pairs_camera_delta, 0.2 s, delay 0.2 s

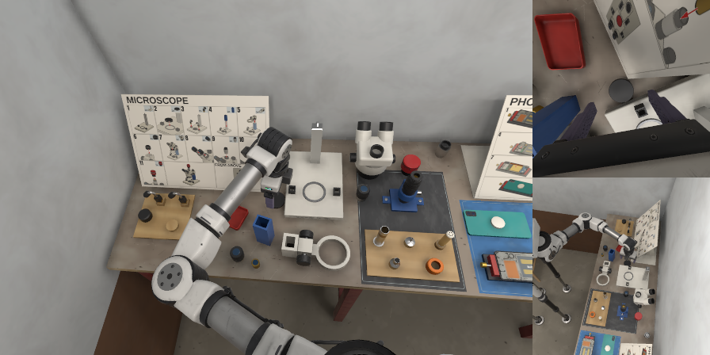R 26 35 984, 3 50 86, 29 -83 47, 90. Base. Camera 924, -8 -52 -85

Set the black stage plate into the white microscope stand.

position x=+0 y=+5 z=+7 rotation rx=-0.1 ry=+0.3 rz=-0.2 | base forward=+0 left=+0 turn_left=+0.0
